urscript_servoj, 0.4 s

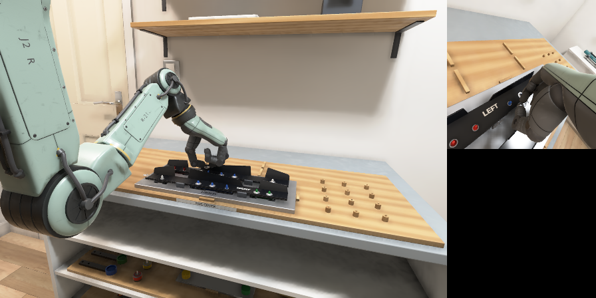R joints -19 1 122 -29 -99 53, 525 61 58, 4 9 -100, 72 -69 -3, 1, tips 23 41 129, 25 69 130, 8 53 84, -13 49 75. Torso joints 679. Base. Camera -8 -375 312, 78 56 -27, 59 -81 3
servoj([-0.3255, 0.0163, 2.1227, -0.5055, -1.7290, 0.9316])
rq_move(253)
set_thumb([0.023, 0.041, 0.129])
set_index([0.025, 0.069, 0.130])
set_middle([0.008, 0.053, 0.084])
set_ring([-0.013, 0.049, 0.075])
set_torso([0.679])
set_base([0.000, 0.000, 0.0000])

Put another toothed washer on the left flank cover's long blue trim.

servoj([-0.3292, 0.0460, 2.0337, -0.5035, -1.6782, 0.9640])
rq_move(255)
set_thumb([0.023, 0.043, 0.128])
set_index([0.025, 0.068, 0.129])
set_middle([0.008, 0.053, 0.085])
set_ring([-0.013, 0.050, 0.075])
set_base([0.000, 0.000, 0.0001])
